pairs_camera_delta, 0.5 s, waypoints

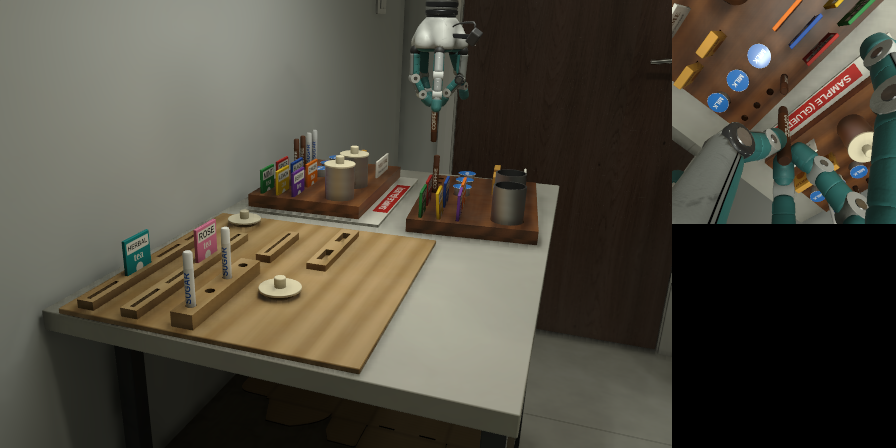R 191 -239 1211, -2 95 32, -90 -15 41, 8, tips 0 -10 146, 89 -29 145, 7 10 146, -8 10 146, -94 -30 144. Base. Camera 1174, 1 -95 -33

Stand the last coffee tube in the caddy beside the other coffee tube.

position x=+15 y=+74 z=+48 rotation rx=+0.1 ry=+0.1 rz=-0.2 grip=-8 thumb thumb_x=+0 thumb_y=+7 thumb_z=-3 index index_x=+0 index_y=+0 index_z=+0 middle middle_x=-5 middle_y=-5 middle_z=-3 ring ring_x=+3 ring_y=-4 ring_z=-3 little little_x=+0 little_y=+0 little_z=+0 | base forward=+0 left=-1 turn_left=+0.0
